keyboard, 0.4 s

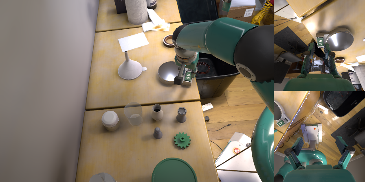R 308 511 732, 0 100 0, 69 0 72, 96. L 120 650 521, 14 97 21, -89 3 46, 30. Camera 735, -10 82 57, 99 13 0

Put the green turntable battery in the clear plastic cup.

L> f14 w8 q6 l1
